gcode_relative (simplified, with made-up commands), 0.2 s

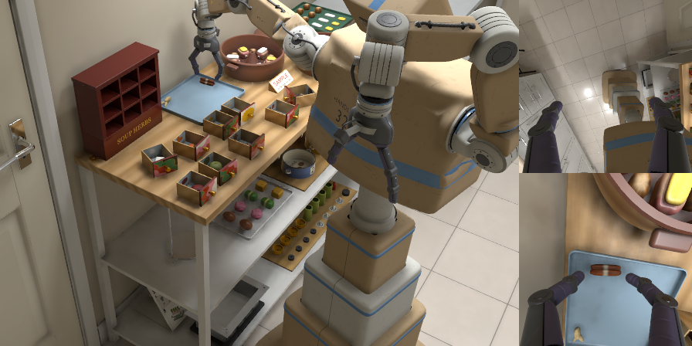R -63 -802 43, 0 0 -100, -38 92 0, 62, tips 0 -40 146, 0 38 146. L 364 186 418, 0 0 -100, 0 -100 0, 126, tips 0 75 146, 0 -74 147. Base. Camera 1153 721 1158, -55 -56 -62, -73 68 4

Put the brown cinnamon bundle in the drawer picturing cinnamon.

T1 G91 G1 X0.4 Y-0.4 Z-12.6 A-0.1 B-0.4 C0.0 S63.6
